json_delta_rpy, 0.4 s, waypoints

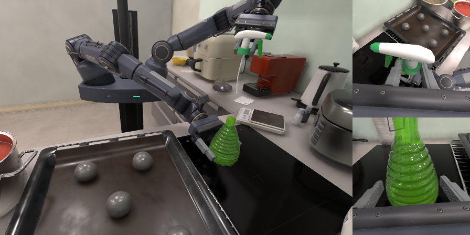R 653 347 34, 85 43 -31, 45 -89 1, 110. L 549 395 309, 59 -49 -64, -63 -78 2, 34. Camera 1063 114 375, -86 16 -48, 15 99 6

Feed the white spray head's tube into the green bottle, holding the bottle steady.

{"right": {"position": {"x": 4.1, "y": 2.2, "z": -1.1}, "rotation": {"roll": 0.0, "pitch": -0.1, "yaw": 0.1}}, "left": {"position": {"x": -0.1, "y": 0.0, "z": 0.0}, "grip": 0.25}}
